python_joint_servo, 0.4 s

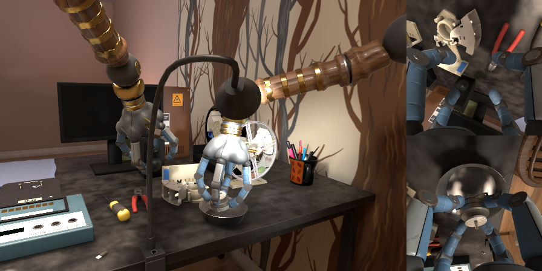R joints 23 43 -86 63 55 -68 -91, 659 -12 63, -6 19 -98, -67 72 18, 46, tips 0 -36 177, 36 1 179, -1 29 175, -33 1 177. L joints 29 70 -119 63 91 -28 -5, 836 124 157, 32 -36 -88, -68 56 -47, 94, tips 0 57 178, 57 0 179, 0 -57 179, -56 0 178. Torso joints 621. Camera 35 405 383, 85 -49 -19, -49 -87 3
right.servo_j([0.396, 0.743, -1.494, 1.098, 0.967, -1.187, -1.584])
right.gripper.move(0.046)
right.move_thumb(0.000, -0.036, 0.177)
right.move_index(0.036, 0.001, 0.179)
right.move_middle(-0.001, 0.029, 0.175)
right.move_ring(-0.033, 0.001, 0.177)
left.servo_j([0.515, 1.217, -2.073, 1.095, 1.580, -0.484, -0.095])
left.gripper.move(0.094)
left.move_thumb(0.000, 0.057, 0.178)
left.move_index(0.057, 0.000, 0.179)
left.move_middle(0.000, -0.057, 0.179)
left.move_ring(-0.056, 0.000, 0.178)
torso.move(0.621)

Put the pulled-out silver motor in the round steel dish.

right.servo_j([0.356, 0.729, -1.481, 1.022, 0.965, -1.136, -1.609])
right.gripper.move(0.031)
right.move_thumb(0.000, -0.003, 0.158)
right.move_index(-0.014, -0.007, 0.138)
right.move_middle(0.005, 0.010, 0.168)
right.move_ring(0.010, -0.010, 0.145)
left.servo_j([0.516, 1.218, -2.071, 1.097, 1.582, -0.486, -0.093])
left.move_index(0.056, 0.000, 0.178)
left.move_middle(0.000, -0.058, 0.179)
left.move_ring(-0.056, 0.000, 0.179)
